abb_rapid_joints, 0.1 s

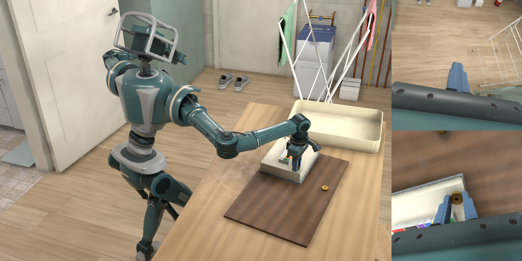R joints 101 111 -95 86 -94 95 55, 223 -667 87, 1 1 -100, -98 -17 -1, 23. L joints 79 67 -75 106 53 -62 -128, 586 353 154, 73 6 -68, 10 -99 2, 0. Torso joints 354. Base. Camera -1037 -1394 1173, 59 61 -53, 70 -72 -5
T_ROB_R: MoveAbsJ [100.7,111.2,-94.7,86.5,-93.7,94.8,55.3], vmax, fine, tool0;
T_ROB_R: g_MoveTo 23.0;
T_ROB_L: MoveAbsJ [79.0,67.3,-75.2,105.9,52.8,-61.9,-128.4], vmax, fine, tool0;
T_ROB_L: g_MoveTo 0.0;
Set_torso [353.6];
Set_base [0.0,0.0,0.0];

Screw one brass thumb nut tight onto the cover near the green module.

T_ROB_R: MoveAbsJ [101.3,111.0,-95.4,86.3,-93.7,95.0,85.9], vmax, fine, tool0;
T_ROB_R: g_MoveTo 14.0;
